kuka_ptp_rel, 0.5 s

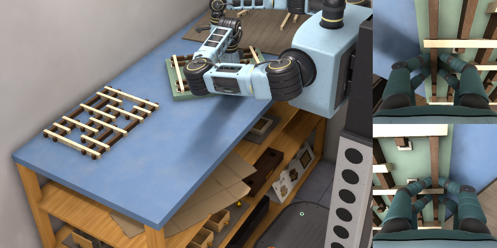R joints 78 28 -79 63 -102 90 -100, 590 -188 840, 0 0 -100, 71 -70 0, 6, tips 19 -10 130, 19 11 130, -19 12 130, -19 -10 130. L joints 75 10 -83 89 -105 94 33, 433 -35 840, 0 0 -100, 71 -70 0, 16, tips 19 16 130, 19 -16 131, -19 -16 131, -19 16 131. Torso joints 625. Base. Camera -517 1350 1911, 52 -61 -60, -79 -61 -6

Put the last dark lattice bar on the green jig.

R: PTP_REL {A1 0.00, A2 0.03, A3 0.00, A4 0.07, A5 0.00, A6 0.00, A7 0.03}
R: GRIP(0.0)
L: PTP_REL {A1 2.12, A2 0.50, A3 1.88, A4 0.46, A5 2.06, A6 2.29, A7 -0.28}
L: GRIP(18.7)
L: SET_thumb({thumb_x 0.0, thumb_y 0.9, thumb_z 0.0})
L: SET_index({index_x 0.0, index_y -1.1, index_z -0.4})
L: SET_middle({middle_x 0.0, middle_y -1.2, middle_z -0.1})
L: SET_ring({ring_x 0.0, ring_y 1.0, ring_z -0.1})
